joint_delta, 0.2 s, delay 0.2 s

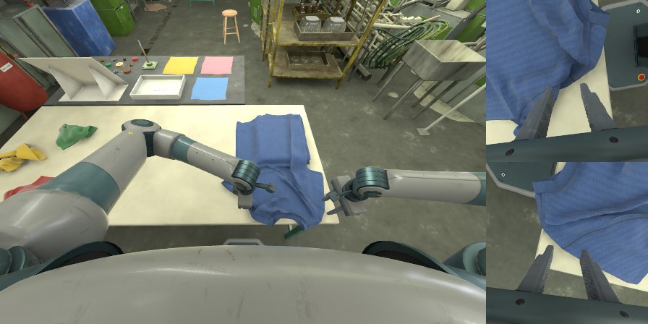R joints 66 74 -111 137 48 -65 -24, 326 -359 882, 4 2 -100, 99 14 4, 46. L joints 64 14 -105 124 55 -88 21, 350 -14 883, 4 -2 -100, -100 6 -4, 46. Torso joints 848. Base. Head 0 58. Camera 123 -3 1559, 53 0 -85, 0 -100 0

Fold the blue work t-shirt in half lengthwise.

R504505481494488523336500 L524487461497494538351500 B500500500
